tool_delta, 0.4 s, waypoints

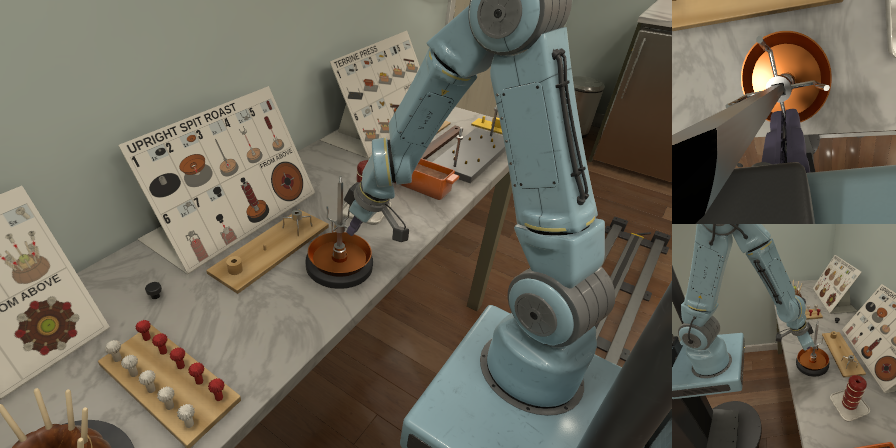R 40 602 797, -32 93 20, 54 1 84, 3. Base. Camera 722, 0 60 80, 100 -1 0

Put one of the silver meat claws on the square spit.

R483501536500500500497
